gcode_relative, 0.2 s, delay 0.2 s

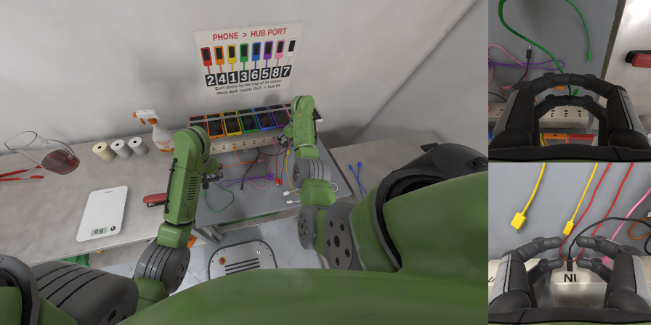R 582 -357 47, 0 0 -100, 0 100 0, 18, tips 18 -17 131, 18 17 131, -18 17 131, -18 -17 131. L 419 57 149, 10 -3 -99, 4 100 -2, 0, tips 18 4 131, 18 -5 131, -18 -6 130, -18 6 130. Base. Camera 100 -15 737, 52 -11 -85, -20 -98 0

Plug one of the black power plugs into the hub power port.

T1 G91 G1 X0.0 Y0.0 Z0.0 A0.0 B0.0 C0.0 S18.3
T2 G91 G1 X11.9 Y2.8 Z-10.6 A0.2 B3.2 C0.1 S0.0
